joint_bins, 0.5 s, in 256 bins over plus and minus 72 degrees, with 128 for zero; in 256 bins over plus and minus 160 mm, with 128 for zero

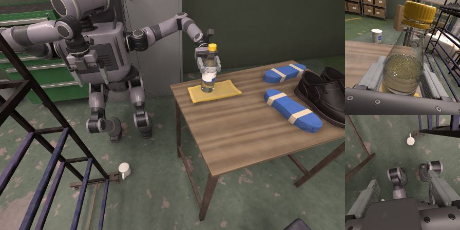R joints 118 -4 -89 69 -63 98 -105, 399 60 872, 0 0 -100, 0 -100 0, 94. L joints 75 121 -77 114 145 -11 131, 406 557 875, 98 -5 -19, -4 -100 1, 63. Torso joints 110. Camera 1018 329 1238, -70 6 -71, 13 99 -5

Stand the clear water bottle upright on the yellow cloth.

128 128 128 129 128 128 128 255 146 132 111 135 119 125 129 150 130
